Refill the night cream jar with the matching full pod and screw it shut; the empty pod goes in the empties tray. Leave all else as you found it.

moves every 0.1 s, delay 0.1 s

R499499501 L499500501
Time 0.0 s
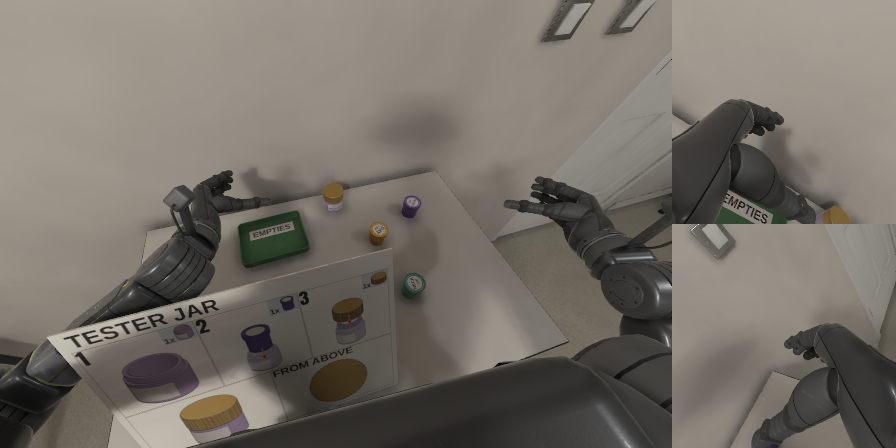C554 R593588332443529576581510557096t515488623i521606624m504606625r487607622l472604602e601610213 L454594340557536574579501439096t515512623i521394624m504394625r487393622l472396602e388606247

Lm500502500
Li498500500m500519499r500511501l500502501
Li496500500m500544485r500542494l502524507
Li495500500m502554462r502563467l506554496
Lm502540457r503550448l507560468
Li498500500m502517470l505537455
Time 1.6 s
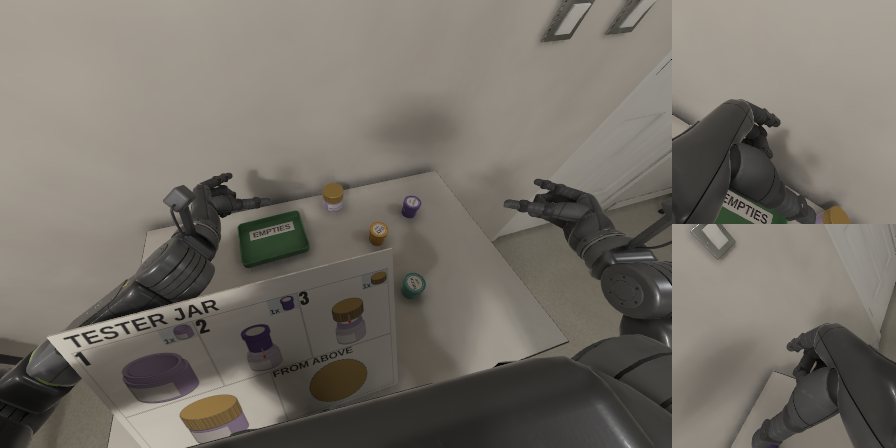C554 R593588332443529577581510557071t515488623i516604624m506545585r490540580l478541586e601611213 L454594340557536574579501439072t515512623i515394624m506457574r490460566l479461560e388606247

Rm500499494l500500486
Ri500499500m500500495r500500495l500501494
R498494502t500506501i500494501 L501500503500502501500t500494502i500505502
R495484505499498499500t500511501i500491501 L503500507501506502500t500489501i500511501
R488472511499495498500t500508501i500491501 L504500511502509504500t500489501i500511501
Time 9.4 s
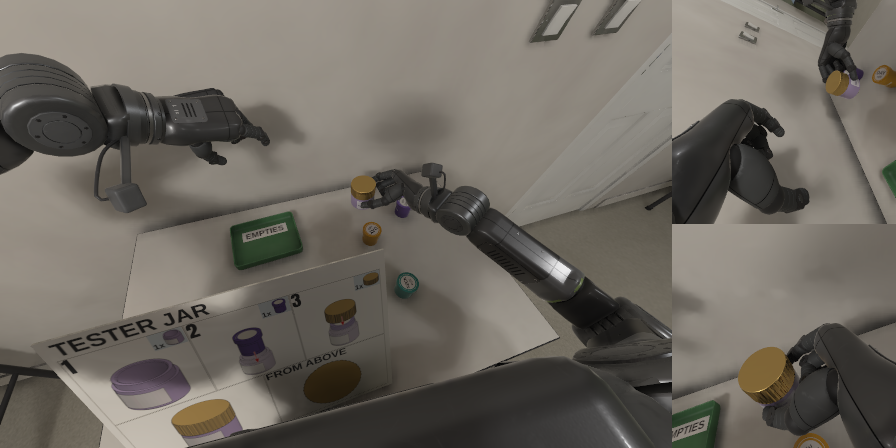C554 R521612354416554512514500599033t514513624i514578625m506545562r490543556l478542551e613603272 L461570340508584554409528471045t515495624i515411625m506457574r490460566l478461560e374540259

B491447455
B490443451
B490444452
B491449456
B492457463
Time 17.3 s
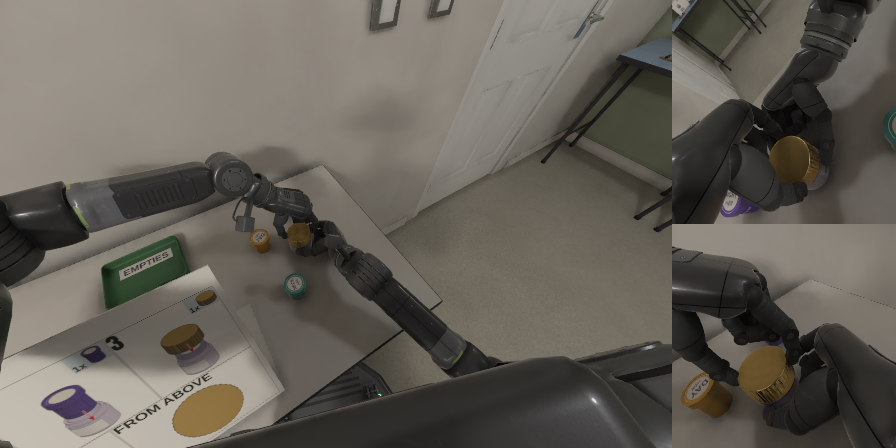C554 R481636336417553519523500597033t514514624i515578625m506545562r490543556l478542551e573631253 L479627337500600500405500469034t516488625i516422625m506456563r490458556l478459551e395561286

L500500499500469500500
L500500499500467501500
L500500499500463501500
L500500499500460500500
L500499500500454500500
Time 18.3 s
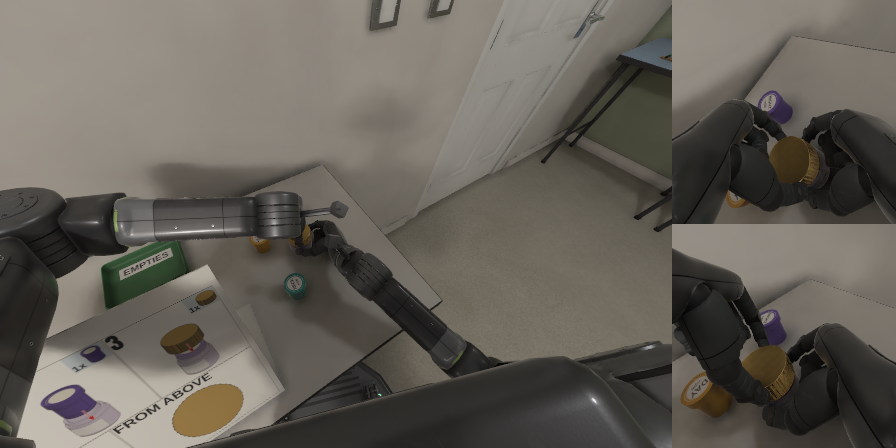C554 R481636336417553519523500597033t514514624i515578625m506545562r490543556l478542551e573631253 L478627337501600500525500403034t516488625i516422625m506455563r490458556l478459551e407567293

L500499499499443501500e548498517
L499499499499444501500e546482517
L499499498499451502500e539477513
L499499498499462501500e528483508
L499499499499476500500
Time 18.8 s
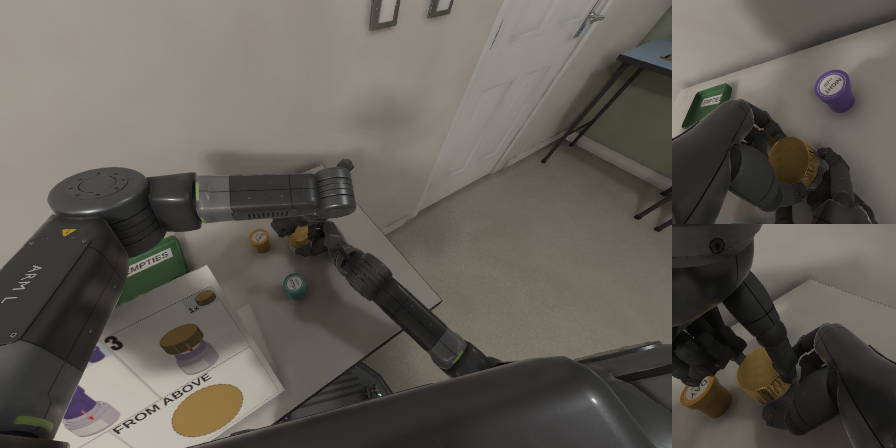C554 R480636336417553519523500597033t514514624i515578625m506545562r490543556l478542551e573631253 L478627337500600501594500466034t514488624i516422625m506455562r490457555l478458550e429565302

L499499499499490500500e507496502
hold
hold
Lt504471494i502527493
L500499500500501500500t502487498i501513498e501493501
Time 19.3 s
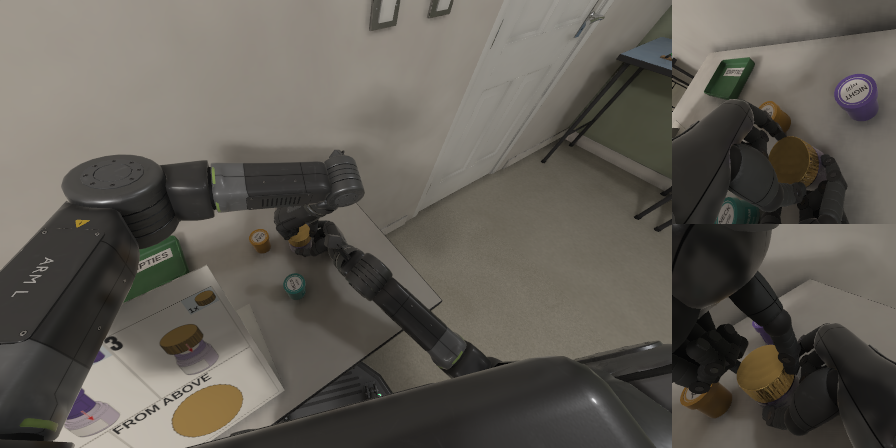C554 R480636336417553519523500597033t514514624i515578625m506545562r490543556l478542551e573631253 L478627336500600500599500488034t515488624i516422625m506455562r490457555l478458550e434562303

Lt499500500i501500500e502490501
L500499499500502500500t500501500i501499500
Lt499501500i500499500
L501499498500503500500t500501500i500499500
L501498498500509500500t500503500i500497500e496493500
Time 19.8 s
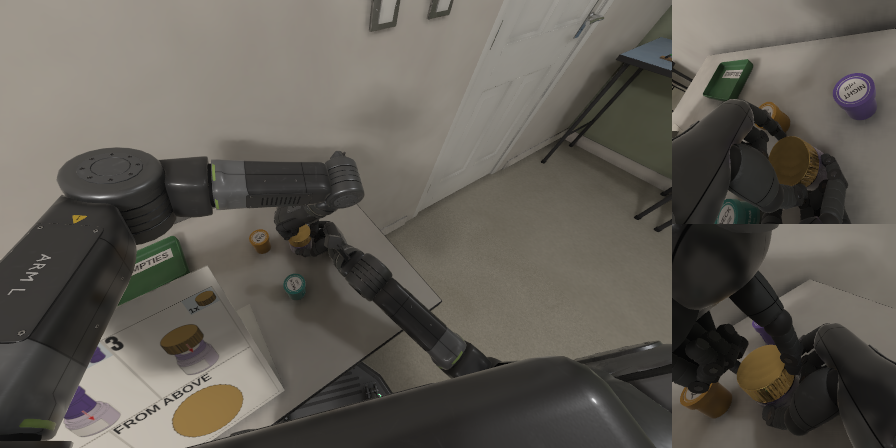C554 R481636336417553520523500597033t515513624i515578625m506545562r490543556l478542551e573631253 L478627336500600500599500485038t515490624i516420625m506455562r490457555l478458550e434560303

L501498499500518500500t500506500i500492500m500501505r500502504l500502504
L500497500500531500500t500504500i499492500m500502507l500501503
L499497500500541500500t500501500i499496500m500502507r500502506l501502505
L498497499500549500500i499500500m500500506r500501503l501501502
L499498499500555500500i500502500m500500505l500500502
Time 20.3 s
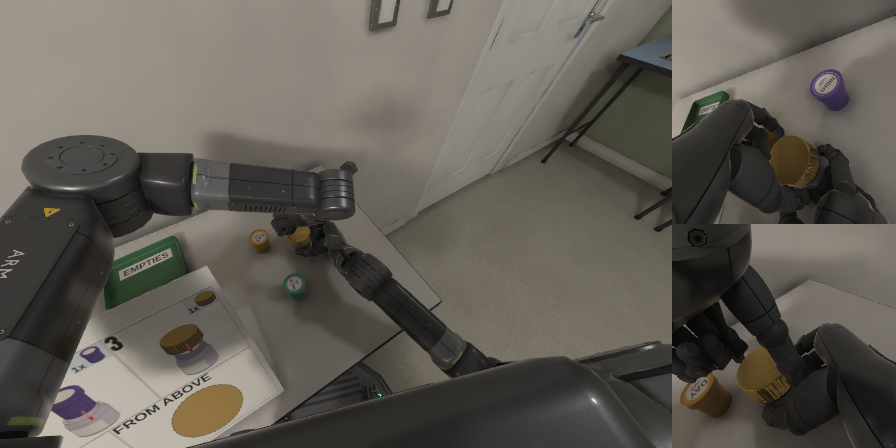C554 R480636336417553520523500597033t515513624i515578625m506545562r490543556l478542551e573631253 L478626336500600500588500453046t515495624i515411625m506456568r490459559l478459554e428554302

L499499499499558500500r500500502l500500502
L499500499499559499500e454484481
L499499499500559499500r500500502
L500499499500557499500r500500502l500500502e463484479
L500499500500553499500r500500502
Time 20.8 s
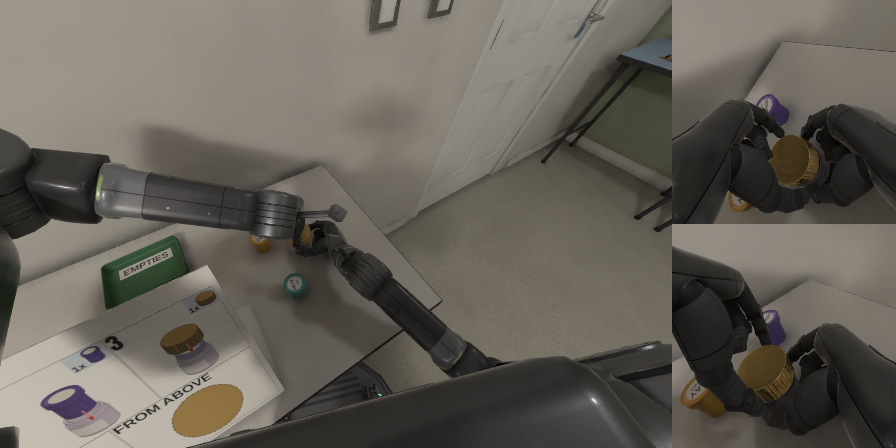C554 R481636336417553520523500597033t515514624i515578625m506545562r490543556l478542551e573631253 L478626336499600500496500400044t515494624i515413625m506457574r490459563l478460557e406546294

L500499500500547499500r500500502l501500501e490474490
L500499500499539499500l501500501
L500498502500529499500
L500498502500520499500
L499499501500516499500e511485502
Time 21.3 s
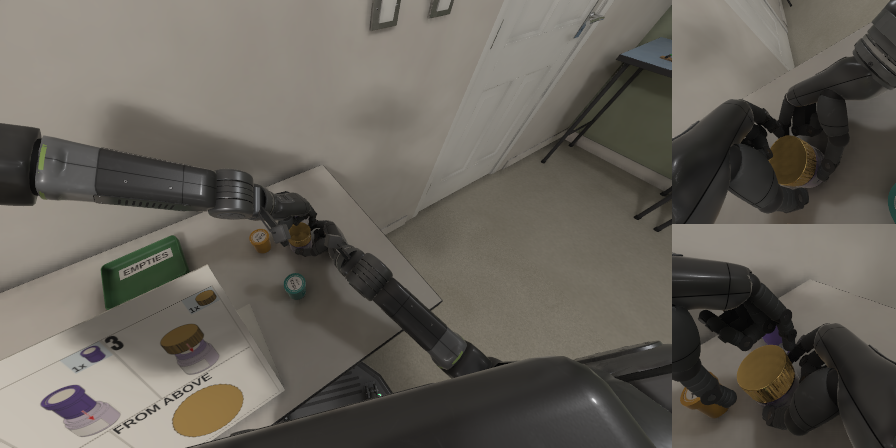C554 R481636336417553520523500597033t515513624i515578625m506545562r490543556l478542551e573631253 L479626335499600500426499432044t515494624i515413625m506457574r490459566l479461559e403533290

L500498502500516500500
L500500501500516500500
L500500499500517500500e475542494
L499500499500519500500e477547493
L500499499500527500500e486556495
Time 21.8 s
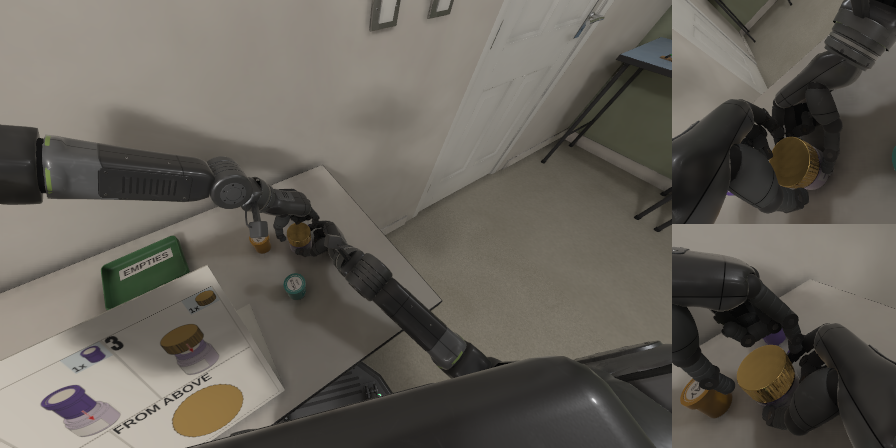C554 R481636336417553519523500597033t514513624i515578625m506545562r490543556l478542551e573631253 L479626336500600500410500457044t515494624i515413625m506457574r490459566l479461560e400539290

L500499500500536500500e497560498
L499499500500542500500
L500500500500549500500
L501499500500556500500
L501499500500559500500
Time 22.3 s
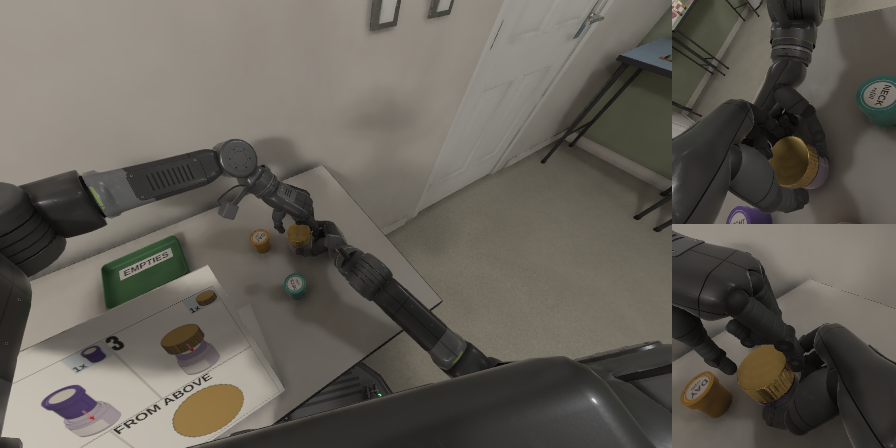C554 R481636336418553520523500597033t514513624i515578625m506545562r490543556l478542551e573631253 L478626336500600500401500511044t515494624i515413625m506457574r490459566l479461560e402563291

L501499500500560500500e557500524
L501499499500559501500
L501499500500559501500
L500500500501559501500e553491511
L499500500501556502500
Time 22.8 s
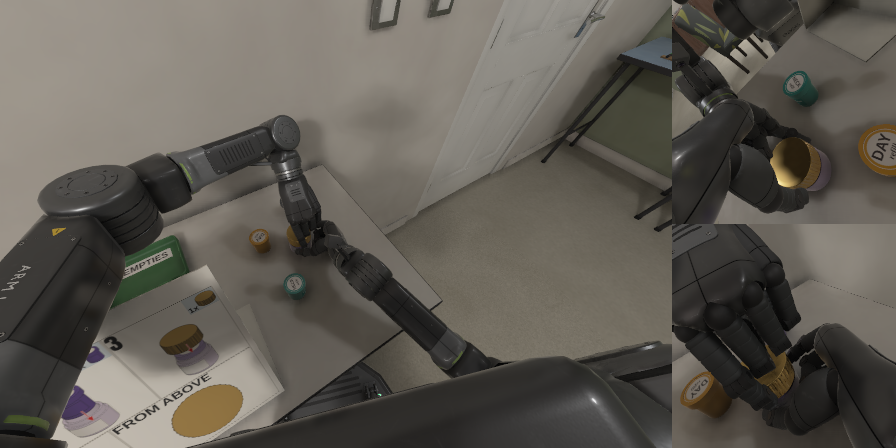C554 R481636336417553519523500597033t515513624i515578625m506545562r490543556l478542551e573631252 L478626336502600499471501596044t515494624i515413625m506457574r490459566l479461560e430565301

L499500500501544502500
L499501500501531502500
L499500501501516501500
L499499501501505501500
hold
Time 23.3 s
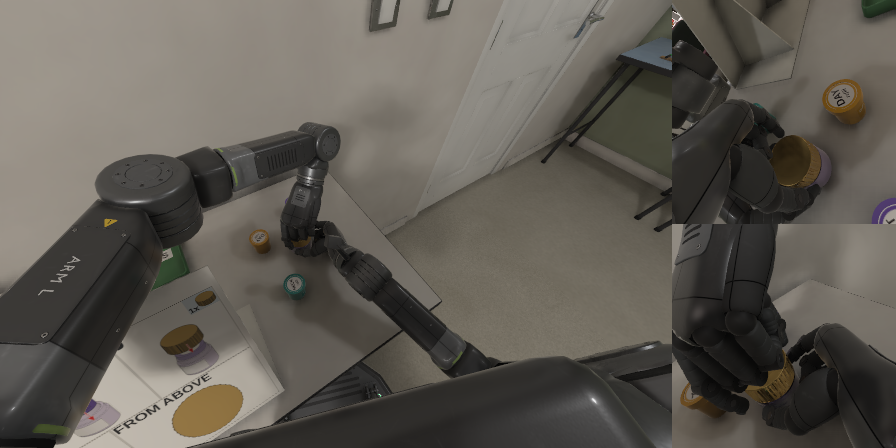C554 R480636336417553519523500597033t515513624i515578625m506545562r490543556l478542551e573631253 L478627336500600499539500592044t515494624i515413625m506457574r490459566l479461560e442562303

hold
L499499499t500497500i500504500
L498499498500499500500t500496500i500505500
Lt500496500i500505500
L499499499500499500500t500496500i500505500
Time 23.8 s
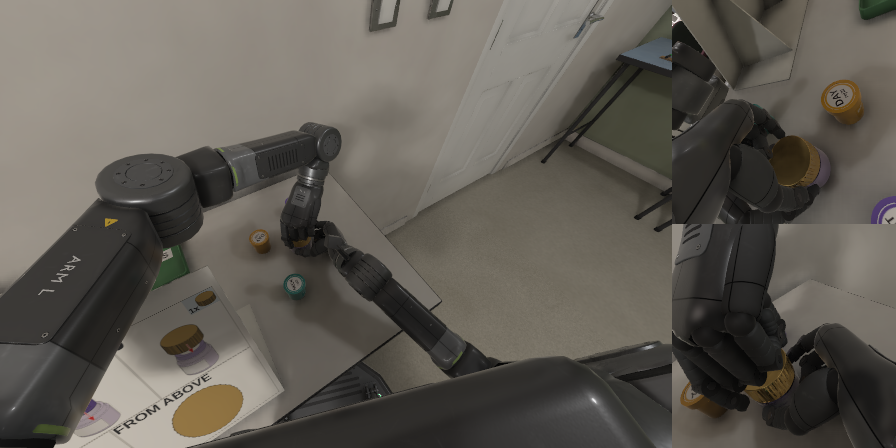C554 R480636336417553519523500597033t515513624i515578625m506545562r490543556l478542551e573631253 L478627336500600500539500592042t515493624i515415625m506457574r490459566l479461560e442562303

L500500500500498500500t500501500i500505500
L500500499500497500500i500505500
L499499499500491500500t500497500i500503500
L499499500501482500500t501488499i501511499m500500498r500500498l500500498
L499499500501469500500t502480498i502518497m500500497r500500497
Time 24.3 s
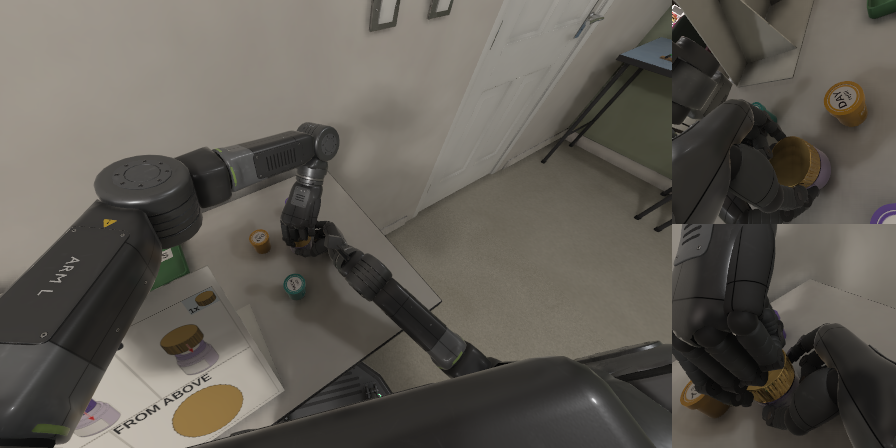C554 R480636336417553519523500597033t515513624i515578625m506545562r490543556l478542551e573631253 L478627336500600500535501594038t515492624i515421625m506457574r490459566l479461560e441563303

L500499499500459500500t502479498i502521496m500500497l501500497
L500499499500450499500t502477497i502523495m500500497r500500497e462507494
L500499500500444499500m500500497r500500497l501499498
L499499500500441499500m500500497l500500498e444506485
L499499500500442500500m500500497r500500497l500500498
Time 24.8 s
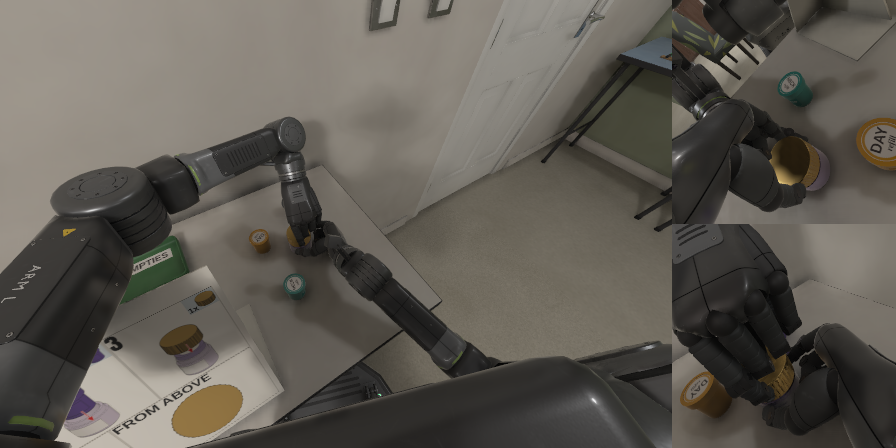C554 R480636336417553519523500597033t515513624i515578625m506545562r490543556l478542551e573631253 L478627336500600500468500595034t514488624i515423625m506457570r490459562l479460556e426566300

L499499500501441500500e444501476
L500499500501442499500m500500497r500499497l500499498
L500499499501447499500e457489477
L500499499500453499500m500499497r500499498l500499498e469480484
L500499499501458500500
